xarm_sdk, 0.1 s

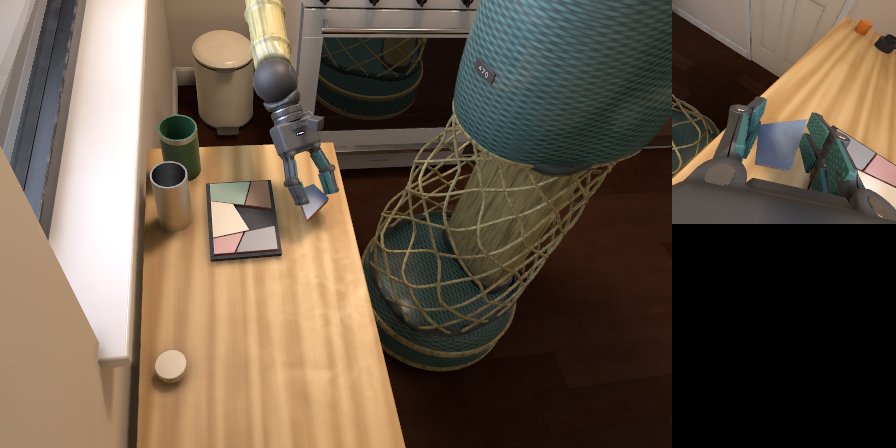R 586 33 77, -6 78 -62, 100 7 0, 56. Camera 976 651 925, -36 -49 -79, -88 45 12
arm.set_servo_cartesian([586.4, 32.7, 76.8, -180.0, -51.8, 94.2])
arm.set_gripper_position(422)

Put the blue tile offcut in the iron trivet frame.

arm.set_servo_cartesian([597.3, 31.1, 83.6, -180.7, -52.1, 85.3])
arm.set_gripper_position(340)
